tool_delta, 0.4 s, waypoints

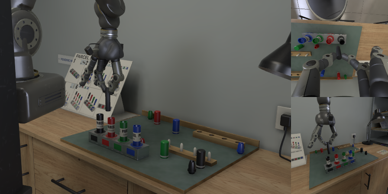R -131 261 1248, -4 100 4, -73 -6 68, 11, tips 0 -20 175, 30 105 172, 0 15 178, -30 95 176. Base. Camera 480, 0 23 97, 100 -2 0

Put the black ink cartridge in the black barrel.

R521518505500501500489t500519492i500504497m500472486r500501500 B500500500
